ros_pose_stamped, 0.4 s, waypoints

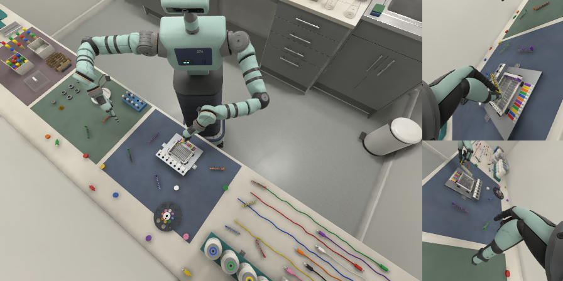R 400 -402 192, 0 0 -100, 88 48 0, 60, tips 13 -10 103, 13 89 103, 5 37 62. L 503 -34 101, 7 -14 -99, -53 83 -16, 0, tips 13 -34 105, 14 -46 106, 5 -37 57. Base. Camera 890 112 1012, -38 -2 -92, -1 100 -2
right_pose: {position: {x: 0.4000, y: -0.4017, z: 0.1918}, orientation: {x: -0.508, y: -0.861, z: -0.001, w: 0.002}}
right_gripper: {position: 0.0604}
right_thumb: {thumb_x: 0.0128, thumb_y: -0.0103, thumb_z: 0.1033}
right_index: {index_x: 0.0131, index_y: 0.0889, index_z: 0.1035}
right_middle: {middle_x: 0.0051, middle_y: 0.0366, middle_z: 0.0624}
left_pose: {position: {x: 0.5035, y: -0.0335, z: 0.1009}, orientation: {x: -0.277, y: 0.958, z: -0.078, w: 0.016}}
left_gripper: {position: 0.0000}
left_thumb: {thumb_x: 0.0128, thumb_y: -0.0339, thumb_z: 0.1051}
left_index: {index_x: 0.0137, index_y: -0.0462, index_z: 0.1060}
left_middle: {middle_x: 0.0054, middle_y: -0.0365, middle_z: 0.0568}
base: {forward: 0.0000, left: 0.0000, turn_left: 0.000}

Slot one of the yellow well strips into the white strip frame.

right_pose: {position: {x: 0.4000, y: -0.4016, z: 0.1919}, orientation: {x: -0.508, y: -0.861, z: 0.000, w: 0.002}}
right_gripper: {position: 0.0608}
right_thumb: {thumb_x: 0.0126, thumb_y: -0.0110, thumb_z: 0.1032}
right_index: {index_x: 0.0128, index_y: 0.0893, index_z: 0.1035}
right_middle: {middle_x: 0.0052, middle_y: 0.0367, middle_z: 0.0617}
left_pose: {position: {x: 0.4937, y: -0.0755, z: 0.0885}, orientation: {x: -0.407, y: 0.908, z: -0.094, w: 0.030}}
left_thumb: {thumb_x: 0.0136, thumb_y: -0.0406, thumb_z: 0.1030}
left_index: {index_x: 0.0148, index_y: -0.0393, index_z: 0.1038}
left_middle: {middle_x: 0.0054, middle_y: -0.0365, middle_z: 0.0573}
